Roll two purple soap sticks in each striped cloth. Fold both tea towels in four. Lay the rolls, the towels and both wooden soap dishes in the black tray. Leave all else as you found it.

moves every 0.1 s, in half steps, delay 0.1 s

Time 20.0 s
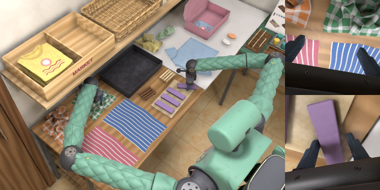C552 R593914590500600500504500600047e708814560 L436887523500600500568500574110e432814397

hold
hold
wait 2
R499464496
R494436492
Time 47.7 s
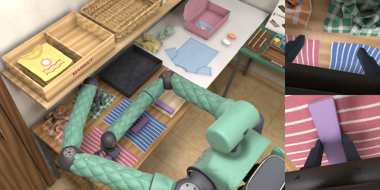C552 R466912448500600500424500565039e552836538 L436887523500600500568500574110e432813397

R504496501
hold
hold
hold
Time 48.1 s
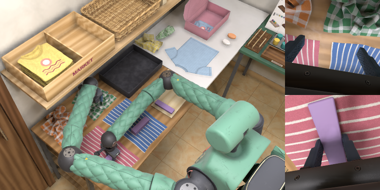C552 R466912448500600500424500565039e552836538 L436887523500600500568500574110e432813397

R503498500
R503502500
R503506500
R503508500
R503508500
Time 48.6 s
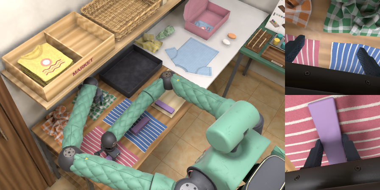C552 R466914448500600500424500565039e552837538 L436887523500600500568500574110e432813397

R503508500
R503506500
R501506501
R501506501
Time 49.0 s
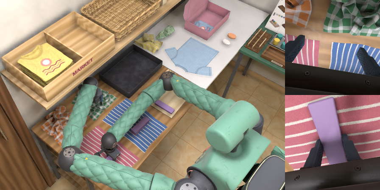C552 R466916448500600500424500565039e552838538 L436887523500600500568500574110e432813397

R503506500
R503496500
hold
hold
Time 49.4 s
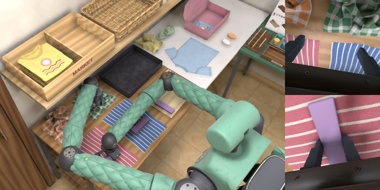C552 R466916448500600500424500565039e552839538 L436887523500600500568500574110e432813397

hold
hold
hold
R503498500500498500521
hold
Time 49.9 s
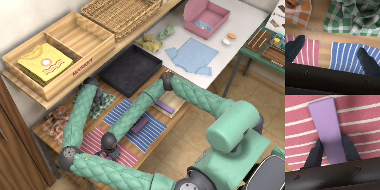C552 R466916448500600500424500565039e552839538 L436887523500600500568500574110e432813397

hold
hold
hold
hold
R504466499
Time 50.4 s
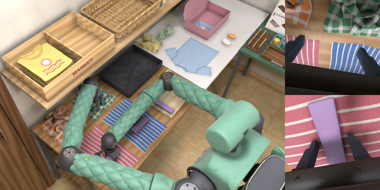C552 R466916448500600500423501564060e552839538 L436887523500600500568500574110e432813397

R507438501500502500500
R514426514501508501500
R529438528500514500500
R549450553500518500500e549478547
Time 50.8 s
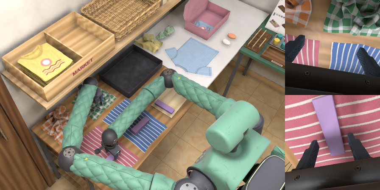C552 R468906450500600500425500567060e553834540 L436887523500600500568500574110e432813397

R566462573500522500500e570482560
R570478577500528500500e579492560
R572488575500532500500
R567494571500534500500
